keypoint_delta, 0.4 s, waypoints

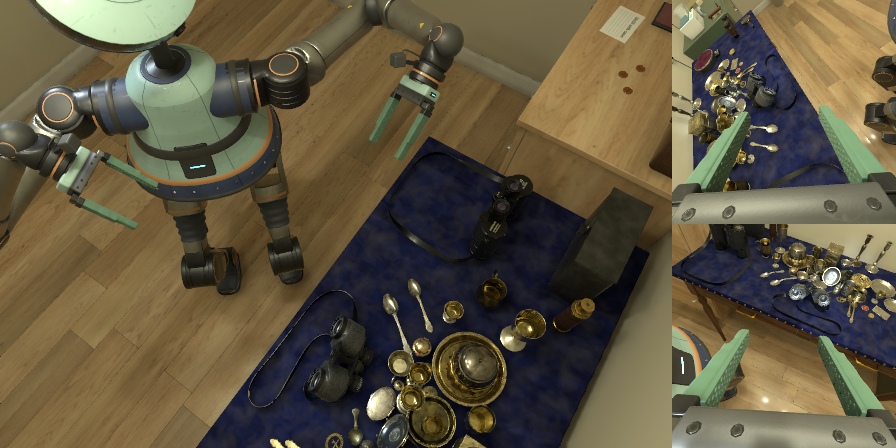R -389 850 466, 77 60 -22, -25 -3 -97, 80. L 86 879 613, -48 59 -65, -53 39 75, 80. Camera 1205, -2 90 44, 100 2 0

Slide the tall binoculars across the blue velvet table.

L516506498502502497511509500
